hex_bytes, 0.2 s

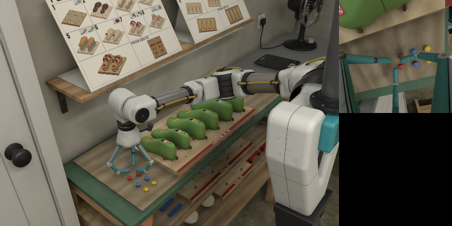R -164 776 856, 0 100 0, 2 0 -100, 26, tips 0 -19 167, 17 10 168, -17 10 168. Base. Camera 785, -3 53 85, 100 5 0

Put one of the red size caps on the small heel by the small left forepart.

81680680F7FD8006ACD98800800800800800800800800800800800800
